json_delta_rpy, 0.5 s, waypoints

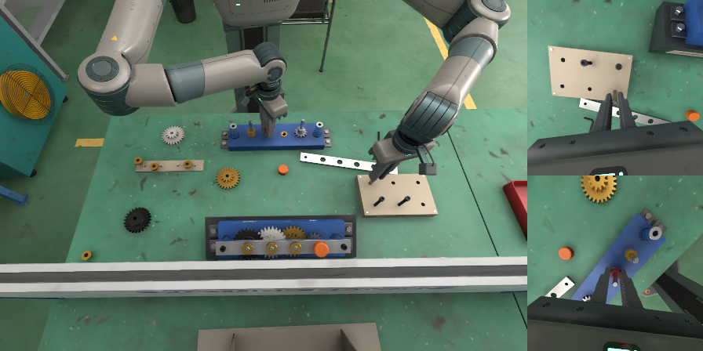R 441 -33 58, 0 0 -100, -93 -35 0, 22. L 674 241 84, 0 0 -100, 9 -100 0, 14. Base. Camera 933 -126 736, -44 7 -90, 18 98 -1

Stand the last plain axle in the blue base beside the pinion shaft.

{"right": {"position": {"x": -0.3, "y": -0.4, "z": -14.4}, "rotation": {"roll": 0.2, "pitch": 0.0, "yaw": -0.8}, "grip": 0.00}, "left": {"position": {"x": -0.2, "y": 0.0, "z": -1.3}, "rotation": {"roll": 0.3, "pitch": 0.2, "yaw": 0.0}, "grip": 0.00}, "base": {"forward": 0.0, "left": 0.1, "turn_left": 0.0}}
